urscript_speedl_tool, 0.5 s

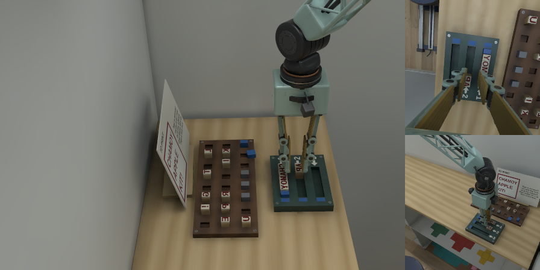R 175 895 1062, 0 100 -1, -100 0 4, 29. Base. Camera 1850, -4 60 80, 100 6 0

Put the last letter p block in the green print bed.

speedl(in_tool([0.116, 0.169, -0.002, 0.00, 0.00, 0.00]), a=5)
rq_move(213)
set_base([0.000, 0.000, 0.000])
